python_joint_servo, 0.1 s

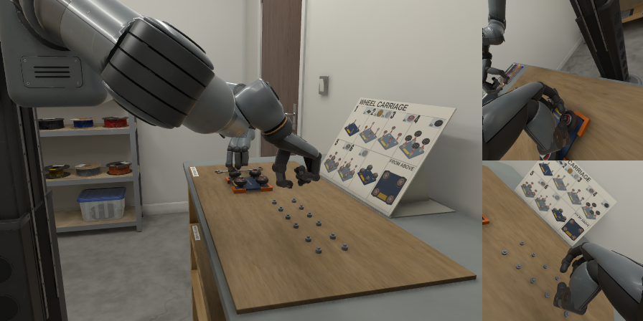R joints 38 60 -69 124 20 -63 73, 510 -109 998, 0 0 -100, 98 19 0, 8, tips 17 29 108, 25 64 109, 6 43 75, -13 40 66. L joints 26 65 -42 106 102 -74 -84, 438 235 947, 1 1 -100, 41 91 1, 5, tips 16 -30 107, 25 -60 109, 6 -45 64, -13 -42 57. Torso joints 809. Base. Camera 244 -835 1243, 19 95 -23, 98 -19 0
right.servo_j([0.669, 1.054, -1.210, 2.159, 0.353, -1.101, 1.267])
right.gripper.move(0.008)
right.move_thumb(0.017, 0.029, 0.108)
right.move_index(0.025, 0.064, 0.109)
right.move_middle(0.006, 0.043, 0.075)
right.move_ring(-0.013, 0.040, 0.066)
left.servo_j([0.446, 1.138, -0.737, 1.845, 1.780, -1.295, -1.463])
left.gripper.move(0.005)
left.move_thumb(0.016, -0.030, 0.107)
left.move_index(0.025, -0.060, 0.109)
left.move_middle(0.006, -0.045, 0.064)
left.move_ring(-0.013, -0.042, 0.057)
torso.move(0.809)
base.move(0.000, 0.000, 0.000)

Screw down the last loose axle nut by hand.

right.servo_j([0.668, 1.055, -1.210, 2.158, 0.353, -1.100, 1.267])
right.gripper.move(0.009)
right.move_thumb(0.017, 0.028, 0.108)
right.move_ring(-0.013, 0.040, 0.067)
left.servo_j([0.272, 1.252, -0.662, 1.996, 1.686, -0.954, -1.047])
left.gripper.move(0.006)
left.move_thumb(0.017, -0.030, 0.107)
left.move_index(0.025, -0.062, 0.109)
left.move_middle(0.006, -0.045, 0.070)
left.move_ring(-0.013, -0.041, 0.062)
base.move(0.000, 0.000, 0.001)
